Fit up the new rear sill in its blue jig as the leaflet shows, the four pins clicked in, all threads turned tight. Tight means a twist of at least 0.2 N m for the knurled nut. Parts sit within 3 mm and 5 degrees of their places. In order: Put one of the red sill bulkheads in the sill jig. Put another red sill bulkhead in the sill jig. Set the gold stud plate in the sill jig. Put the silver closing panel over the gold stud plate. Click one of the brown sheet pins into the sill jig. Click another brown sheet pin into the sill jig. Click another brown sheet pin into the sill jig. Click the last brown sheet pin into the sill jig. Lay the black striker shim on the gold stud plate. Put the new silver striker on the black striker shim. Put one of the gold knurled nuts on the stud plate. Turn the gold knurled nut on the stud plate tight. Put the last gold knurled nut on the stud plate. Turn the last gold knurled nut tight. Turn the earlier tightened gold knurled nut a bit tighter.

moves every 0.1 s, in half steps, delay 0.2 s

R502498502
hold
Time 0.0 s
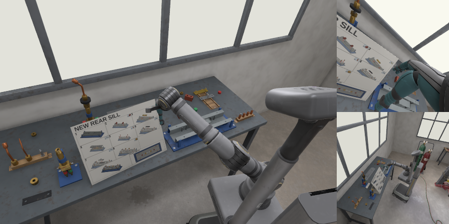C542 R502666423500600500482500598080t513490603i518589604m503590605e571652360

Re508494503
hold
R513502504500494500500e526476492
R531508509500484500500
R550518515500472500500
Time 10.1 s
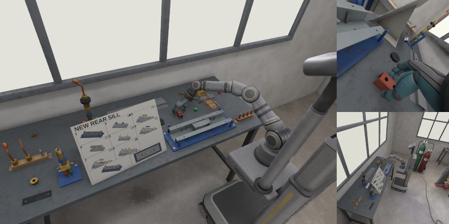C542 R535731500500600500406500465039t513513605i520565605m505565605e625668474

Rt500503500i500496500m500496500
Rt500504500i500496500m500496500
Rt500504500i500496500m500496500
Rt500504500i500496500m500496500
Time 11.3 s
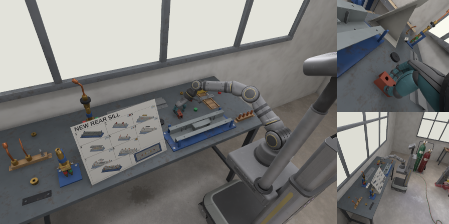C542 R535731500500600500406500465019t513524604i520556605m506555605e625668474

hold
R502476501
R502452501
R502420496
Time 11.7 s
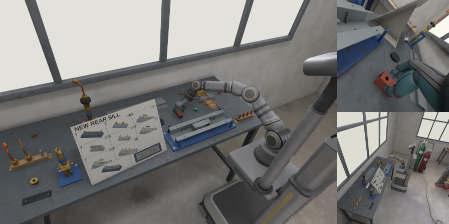C542 R535731500500600500406500465019t513524604i520555605m505555605e625668474

R504402487500498500500
R510396462500496500500
R515402434499494502500
R522426403499490502500
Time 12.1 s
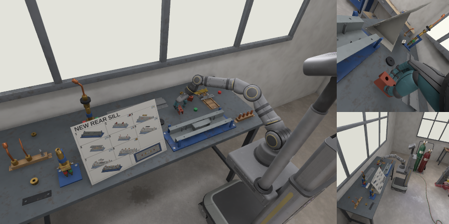C542 R536720499500600500406500465019t513524604i520555605m505555605e626665472

R525454383497488501500
R529476371498486499500
R528488369498486499500
R527494375500488500500
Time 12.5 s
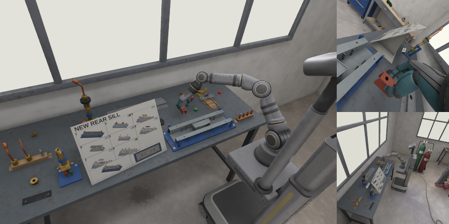C542 R539708485499600500408499460019t513524604i520555605m505555605e632653466

R525498387500488500500
R521512410
R515524434497492501500
R509534460497496501500
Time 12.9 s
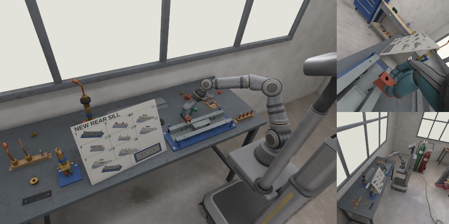C542 R543707465499600500411499454019t513524604i520555605m505555605e638644459

R505536480
R504526493
hold
hold
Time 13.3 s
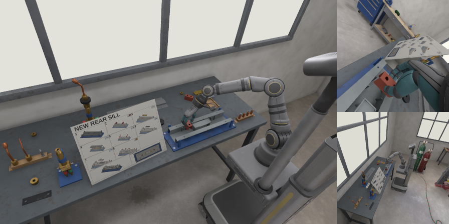C542 R544713458499600499412499452019t513524604i520555605m505555605e639642457

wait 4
R501498503
hold
hold
R499500502498500499500
R498502504497500496500
R498506504496500496500
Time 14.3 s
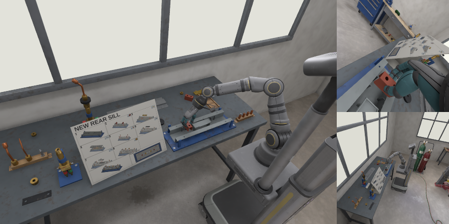C542 R544714458499600499412498452019t513524604i520555605m505555605e639643458

R498510504
R501512503
R500514500
R502514501
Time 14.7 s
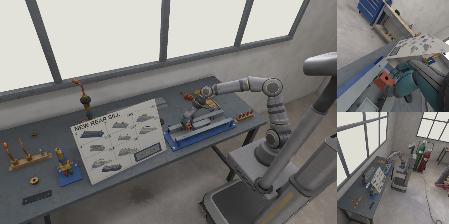C542 R544715458501600497412499452019t513524604i520555605m505555605e638644458

R502514501
R502514501
R502514501
R501516503
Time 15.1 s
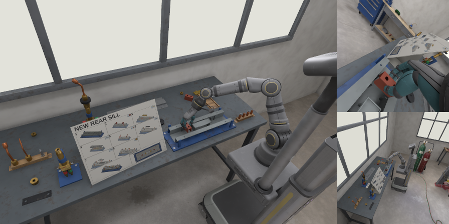C542 R544717458501600497412499452019t513524604i520555605m505555605e637645459

R501498503
hold
Rt499515495
hold
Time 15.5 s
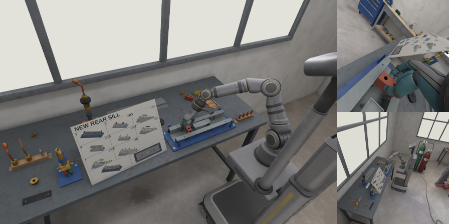C542 R544719458501600497412499452019t514524604i520555605m505555604e637645460

hold
hold
R498498504498500499500
R497500505492500494500
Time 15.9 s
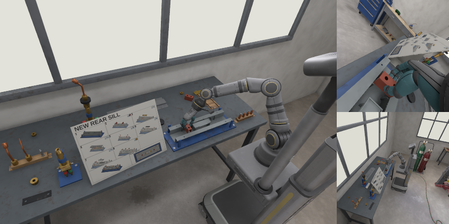C542 R544718458501600497412499452019t513524604i520555605m505555604e637645459

R496502509487498491500
R496502509487498491500
R496502507
R498502504
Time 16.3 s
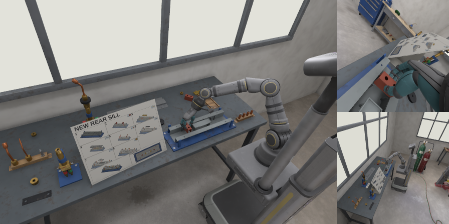C542 R544718458503600494412500452019t513524604i520555605m505555604e636646460

R499502502
R500502500
R502500501
R505500503t498515496i499491498
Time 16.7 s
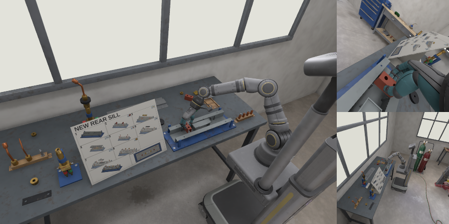C542 R544718458506599490413500451019t514524604i520555605m505555604e635647462

R506500505
R504498506
R500500509
R496502507
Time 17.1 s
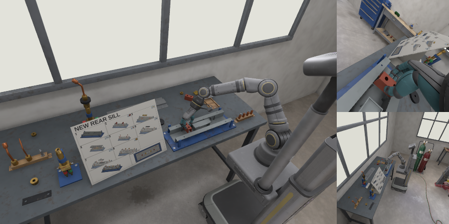C542 R544718458506599490413500451019t512523604i520555605m505555605e635647462

R494502504
R494502499
R496502498
R500502496
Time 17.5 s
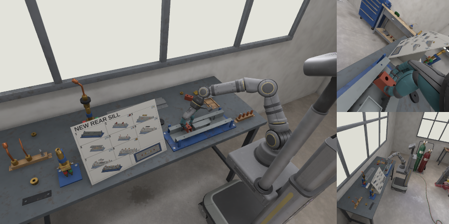C542 R544718459506599490413500451019t512524604i520555605m505555605e635648462

R504500496
R508500497500500500500
R508500502
R504500502t501516495
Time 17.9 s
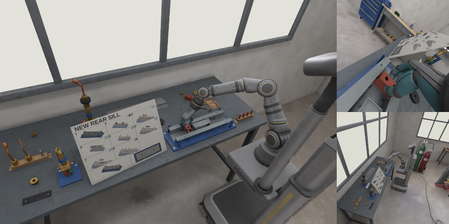C542 R543719458506599490413500451019t512523604i520555605m505555605e635648462

R500502504
hold
hold
hold
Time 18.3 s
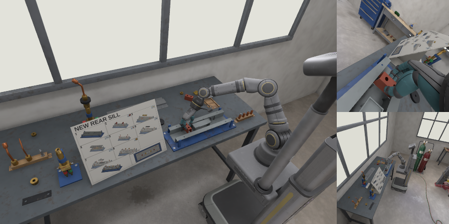C542 R544719458506599490413500452019t512523604i520555605m505555604e635647462

hold
R501504503
R501508503501500498500
R502514501
R502516501
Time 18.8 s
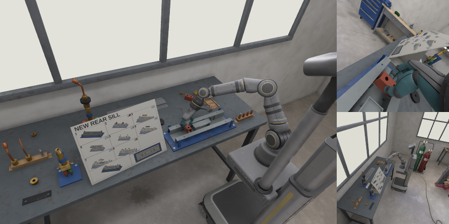C542 R544719458506599490413500451019t512523604i520555605m505555604e635648462

R504516502
R503514504
R501514503
R501514503
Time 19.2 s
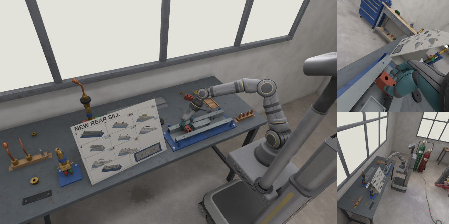C542 R544722458507599491413501452019t513524604i520555605m505555604e634648462

R501512503
R501510503
hold
R501506503i498491497m501494499
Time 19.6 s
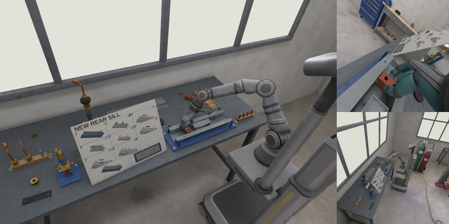C542 R544724458507599491413501452019t513523604i520555605m505555604e634649463

R501506503
R501506503
R501506503
R501506503
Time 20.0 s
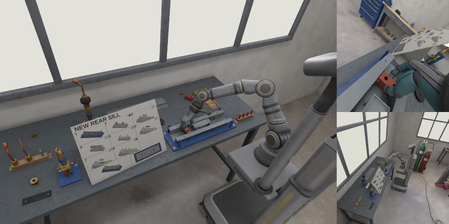C542 R544725458507599491413501452019t513524604i519555605m506555605e633649463

hold
R501504503
hold
hold
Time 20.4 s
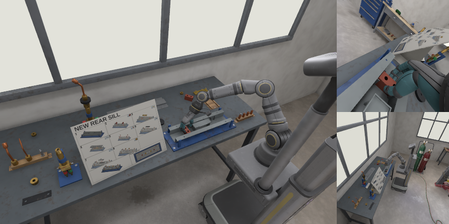C542 R544726458507599491413501451019t513524604i519555605m506555605e633650464

R501498503
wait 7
Rt499514496
Rt500507498i500496499m500497499
Rt500499500i500501500m500501500
hold
Rt500498500i500502500m500502500
Rt500498500i500502500m500502500
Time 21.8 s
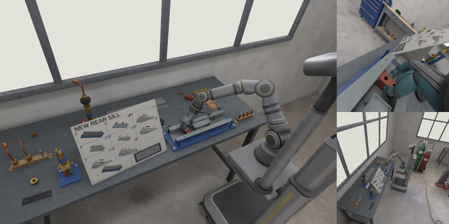C542 R544726458507599491413501451021t514522604i519556605m506556605e633650464

Rt500497500i500503500m500503500
Rt499496500i500504500m500504500
Rm499504500
hold
hold
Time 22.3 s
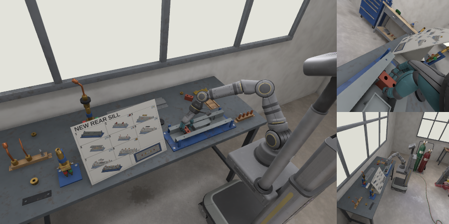C542 R544726459507599491413501451029t513519604i519561605m506560605e633650464

R502486501t500499500
R502464501
R504442515500502500500
R506426532499504502500
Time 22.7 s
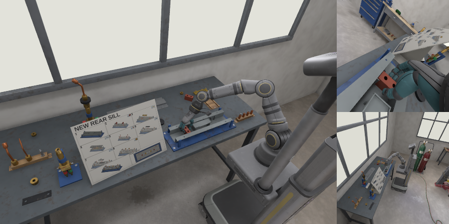C542 R544725459507599491413501451032t513517604i519562605m505562605e633650464

R507434544499514502500
R508456542496528503500
R508478538496542504500
R507492539494548504500
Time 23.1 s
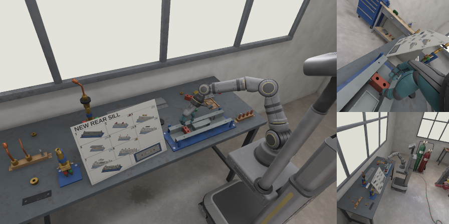C542 R544715463506599490411501455032t513517604i519562605m505562605e636647462

R508498547495550506500
R510502556495550506500
R512504562495550506500
R512504562496550504500
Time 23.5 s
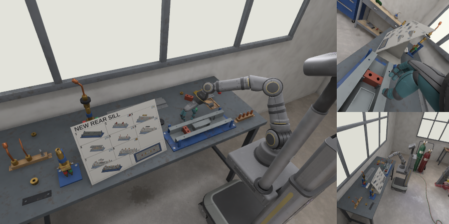C542 R545713469500599486402497479032t513517604i519562605m505562605e639644459

R511504564496552504500
R512502562496552504500
R511502564495552506500
R512502562495550506500
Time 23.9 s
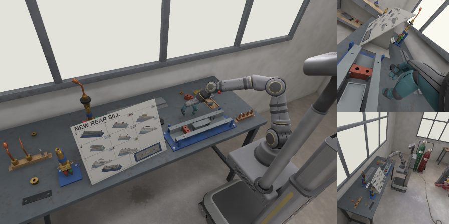C542 R546714479493599484400494507032t513517604i519562605m505562605e642642457

R511504564495550506500
R512504562496550504500
R512504564496550504500
R512502562496550504500
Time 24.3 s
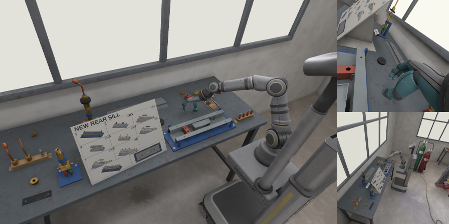C542 R548715489486598484407492535032t513517604i519562605m505562605e642640455

R512504562496550504500
R512502562496550504500
R512502562496552504500
R511502564495552506500
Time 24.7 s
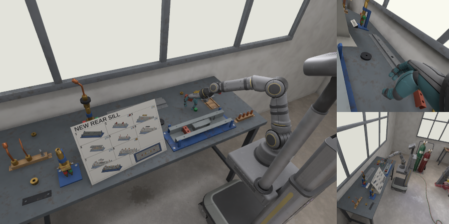C542 R549715499480597486420492559032t513517604i519562605m505562605e640639452

R510504561495552506500
R509504563496550504500
R510504561496550504500
R512504562496550504500
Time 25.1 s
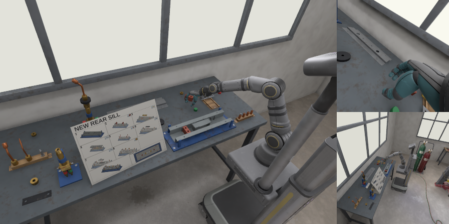C542 R551716509473596490440492580032t513517604i519562605m505562605e635639449

R512502562497552505500
R512502562497552505500
R510502561496552504500
R511502564496552504500
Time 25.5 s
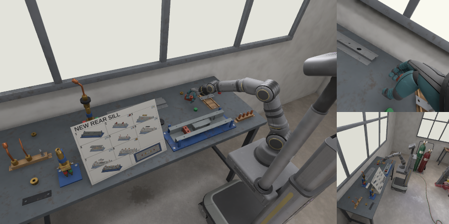C542 R552717519469595495465493593032t513517604i519562605m505562605e628641446

R509502563496550504500
R509502563497550505500
R510504561497550505500
R510504561497552505500
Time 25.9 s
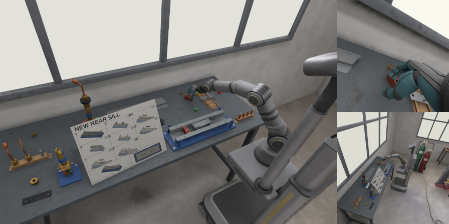C542 R553717529466594502492496600032t513517604i519562605m505562605e618646444

R510504556496552504500
R509504549496552504500
R507512544496544504500
R505524538498532504500
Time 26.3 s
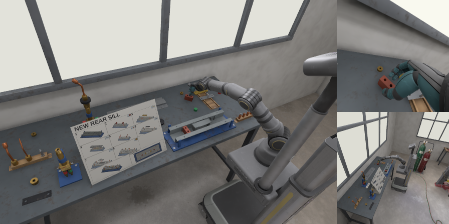C542 R555718538465593509520498598032t513517604i519562605m505562605e610653444

R506534532498520504500
R504538522
R504532511
R501520503
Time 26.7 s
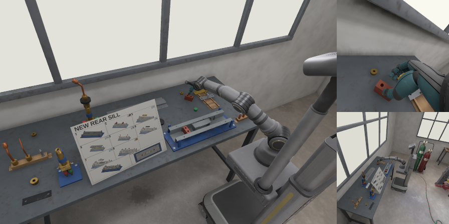C542 R555722544465593514538500593032t513517604i519562605m505562605e605661447

hold
hold
hold
Rt500499500i501501500
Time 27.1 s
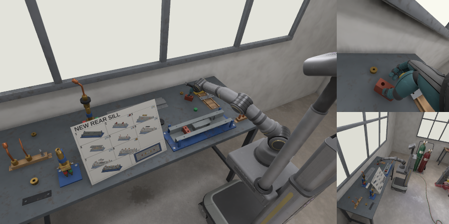C542 R555725545465593514539500592032t513517604i519562605m505562605e604664448

Rt500496500i501504500m500504500
hold
Ri500503500m500503500
hold
R504508502
R505522503
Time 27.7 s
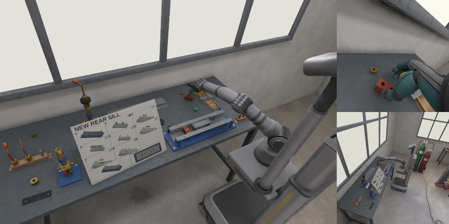C542 R555725545465593514539500592039t513513604i520566605m505566605e604664448

R505534503501500498500
R504534502
R504526502
hold
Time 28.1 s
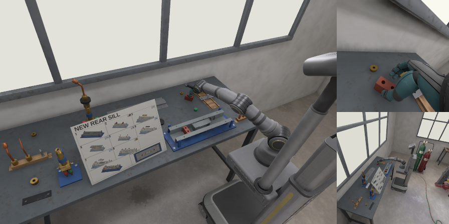C542 R556729545466593514538500592040t513513604i520566605m505566605e604665449

hold
hold
hold
Rt500504500i500496500m500497500
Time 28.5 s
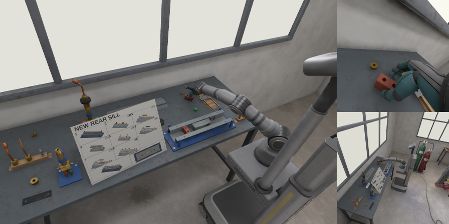C542 R556731545466593515538500592040t513513604i520566605m505566605e603666449

Rt500505500i500495500m500495500
Rt500505500i500495500m500495500
Rt500504500i500495500m500495500
Rt500504500i500495500m500495500
Ri500495500m500495500
Rt500503500i500495500m500495500
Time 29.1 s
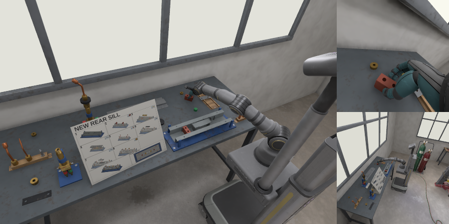C542 R556731545466593515538500592029t513518604i520560605m505561605e603666449

Rt500504500i500495500m500495500
Rt500504500i500494500m500495500
Rt500503499i500498499m500498499
Rt501510497i499496498m500496498
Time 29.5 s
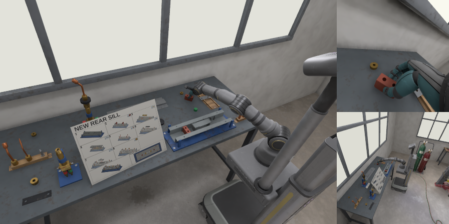C542 R556731545466593515538500592022t513521604i520555606m505555606e603666449

Rt501517495i498493497m500494497
Rt502518495m500493497
Ri499491498m499492497
hold
